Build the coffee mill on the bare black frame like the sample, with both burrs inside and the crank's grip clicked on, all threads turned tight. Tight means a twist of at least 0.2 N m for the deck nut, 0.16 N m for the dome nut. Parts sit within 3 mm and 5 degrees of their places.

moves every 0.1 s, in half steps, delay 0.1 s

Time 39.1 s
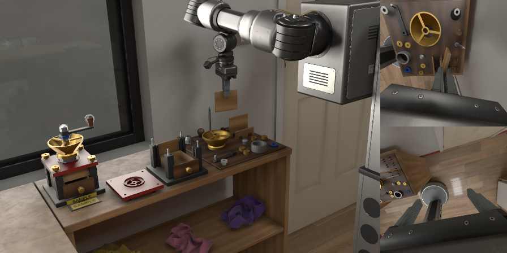C520 R632582689500600500585500553110e693502686 L529625660500600501474499596005e506534607

L448490409500552500500e439472423
L448490409498550499500e444478421
L448490409498550499500e448482418
L448488409500552500500
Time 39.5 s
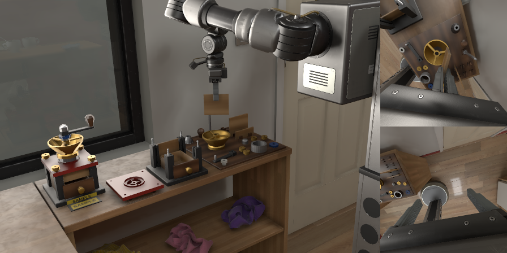C520 R632582689500600500585500553110e693502686 L518622641500600500511500599005e492529590

L448488409499552502500
L448488409499550502500
L450490410500550500500
L449490412500552500500
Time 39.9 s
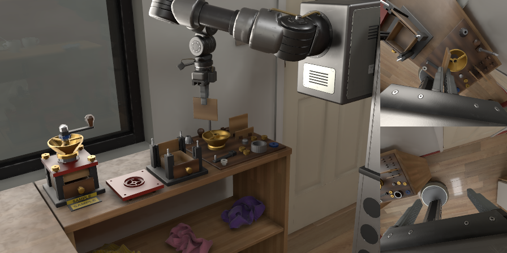C520 R632582689500600500585500553110e693502686 L506620621500600500547500588005e482526571

L447490411500552500500e479494403
L448494409497550501500
L453502417497546501500
L471530448500530500500
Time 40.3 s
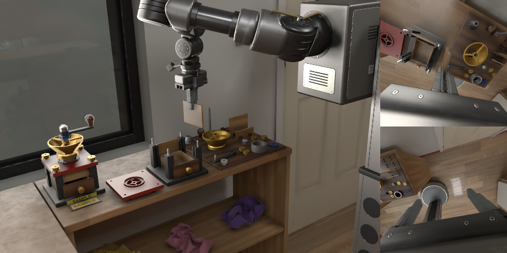C520 R632582689500600500585500553110e693502686 L495618602500600500577500564005e477525549

L486554479500514500500
L496550495
L499532502
L502514501
